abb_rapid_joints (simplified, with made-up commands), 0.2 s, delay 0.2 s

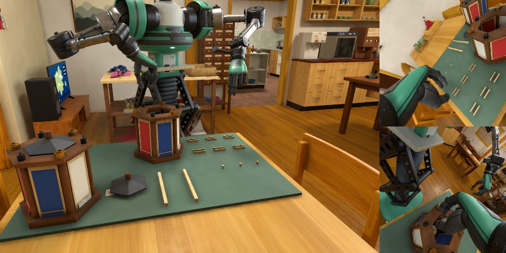R joints -34 62 29 134 100 -84 -64, 248 -260 284, 0 -1 -100, -4 100 -1, 20, tips 15 29 124, 24 64 125, 6 64 125, -10 40 66, -21 39 59. L joints 98 47 -117 115 63 -35 34, 433 55 248, 1 0 -100, -66 75 0, 20, tips 15 -29 125, 24 -64 126, 6 -64 125, -10 -40 66, -22 -39 60. Torso joints 372. Base. Camera 1155 -735 468, -74 57 -34, 61 79 0
T_ROB_R: MoveAbsJ [-33.8,61.9,29.2,134.2,100.0,-83.5,-64.3], v10, fine, tool0;
T_ROB_R: g_MoveTo 20.3;
T_ROB_R: Set_thumb [14.9,29.0,124.5];
T_ROB_R: Set_index [24.0,64.3,125.3];
T_ROB_R: Set_middle [6.4,64.3,125.4];
T_ROB_R: Set_ring [-10.0,40.1,66.0];
T_ROB_R: Set_little [-21.4,38.7,59.4];
T_ROB_L: MoveAbsJ [97.7,46.6,-116.7,115.3,62.7,-34.9,34.4], v10, fine, tool0;
T_ROB_L: g_MoveTo 20.5;
T_ROB_L: Set_thumb [14.7,-28.9,124.5];
T_ROB_L: Set_index [23.8,-64.4,125.5];
T_ROB_L: Set_middle [6.4,-64.4,125.5];
T_ROB_L: Set_ring [-9.7,-40.2,66.4];
T_ROB_L: Set_little [-21.5,-39.0,59.8];
Set_torso [371.7];
Set_base [0.0,0.0,0.0];

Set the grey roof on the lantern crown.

T_ROB_R: MoveAbsJ [-23.4,62.5,22.5,127.6,88.3,-77.7,-40.6], v300, fine, tool0;
T_ROB_R: g_MoveTo 20.6;
T_ROB_R: Set_thumb [14.8,28.2,124.5];
T_ROB_R: Set_middle [6.0,64.9,125.0];
T_ROB_R: Set_ring [-10.0,40.8,65.7];
T_ROB_R: Set_little [-21.2,38.6,59.4];
T_ROB_L: MoveAbsJ [97.7,46.6,-116.7,115.2,62.6,-34.8,34.4], v10, fine, tool0;
T_ROB_L: Set_thumb [15.5,-29.1,124.8];
T_ROB_L: Set_middle [5.7,-64.9,124.7];
T_ROB_L: Set_ring [-9.8,-40.8,66.1];
T_ROB_L: Set_little [-21.3,-39.0,59.9];
Set_base [-0.1,0.0,0.0];
